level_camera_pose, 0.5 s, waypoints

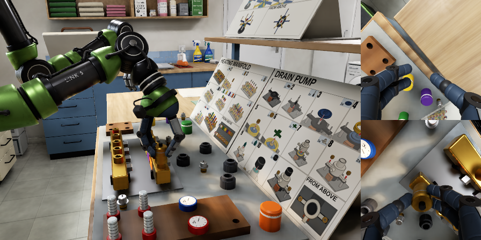R -52 270 630, -1 100 1, -91 -1 42, 20, tips 0 -19 144, 12 17 146, -12 18 146. L -190 217 1194, 0 100 0, 52 0 85, 28, tips 0 23 145, 12 -22 146, -12 -22 146. Base. Camera 377, -1 30 95, 100 2 0
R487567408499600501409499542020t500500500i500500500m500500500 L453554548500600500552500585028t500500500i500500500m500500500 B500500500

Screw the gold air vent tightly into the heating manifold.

R487567407500600500442500581025t500497500i500503500m500503500 L453554549500600500552500585028
